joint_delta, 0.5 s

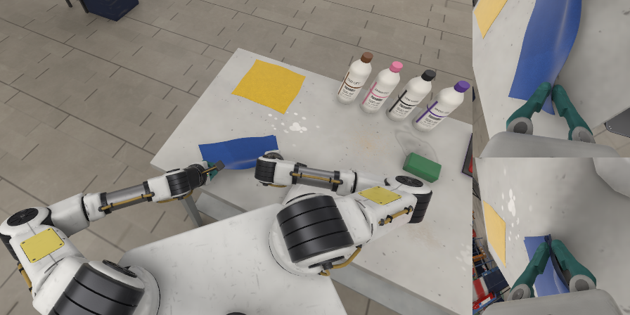R joints 94 106 53 141 10 -91 163, 355 -284 30, 47 -46 -75, -82 10 -57, 2. L joints 49 108 62 126 26 -43 -5, 386 -66 30, 42 -58 -70, -81 10 -57, 2. Torso joints 768. Camera 5 -21 773, 47 -15 -87, -31 -95 0

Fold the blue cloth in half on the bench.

R500500501500501500499499 L500500500500500500500499
